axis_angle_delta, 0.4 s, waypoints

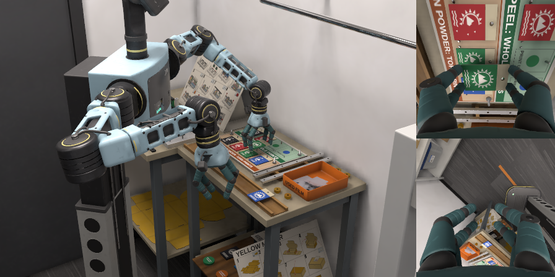R 364 -298 288, 17 0 -98, -98 0 -17, 30, tips 19 -23 131, 19 23 131, -19 23 131, -19 -23 131. L 347 464 50, -1 -1 -100, 71 70 -1, 75, tips 19 45 131, 19 -46 131, -19 -46 131, -19 46 131. Base. Camera 636 -1456 1018, -22 87 -44, 97 24 -2

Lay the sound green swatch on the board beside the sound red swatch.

right position: 0.0 0.0 0.0; rotation: 0.89 0.45 0.04 0.1; gripper: 3.0; thumb: 0.0 0.0 0.0; index: 0.0 0.1 0.1; middle: 0.0 0.0 0.0; ring: 0.0 -0.1 -0.1
left position: 5.6 8.1 -1.2; rotation: 0.83 -0.55 0.08 0.6; gripper: 6.0; thumb: 0.0 -1.2 0.0; index: 0.0 1.8 0.0; middle: 0.0 1.7 0.0; ring: 0.0 -1.6 0.0
base: 0.0 0.0 0.0
